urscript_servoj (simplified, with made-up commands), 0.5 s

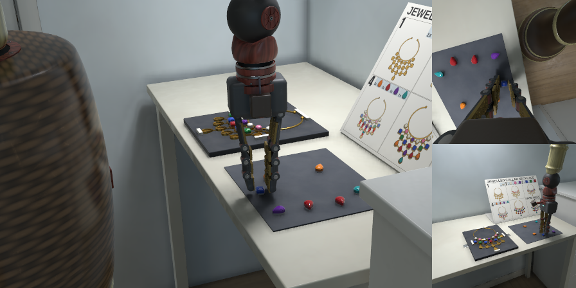R joints -8 32 46 93 -2 8 121, 479 65 816, 1 0 -100, -93 36 -1, 22. Torso joints 373. Camera 57 -674 1246, 39 83 -39, 89 -44 -6
servoj([-0.1452, 0.5570, 0.8115, 1.6291, -0.0293, 0.1321, 2.1129])
rq_move(213)
set_torso([0.373])

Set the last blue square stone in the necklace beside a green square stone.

servoj([-0.1454, 0.5911, 0.7871, 1.6369, -0.0360, 0.1124, 2.1198])
